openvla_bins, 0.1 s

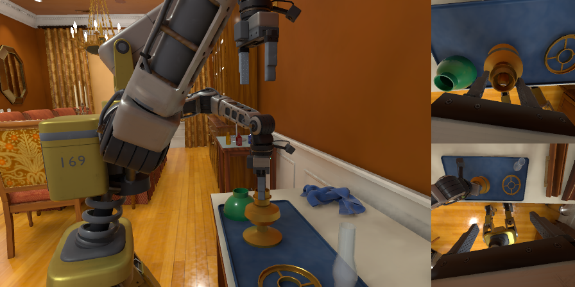R 90 -148 579, 3 98 18, 33 16 -93, 110. L 144 149 807, 3 98 18, -21 18 -96, 59. Base. Camera 1217, -4 -98 -18

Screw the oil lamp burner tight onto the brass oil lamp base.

128 128 128 128 128 128 255 128 128 128 126 86 120 136 128 128 128
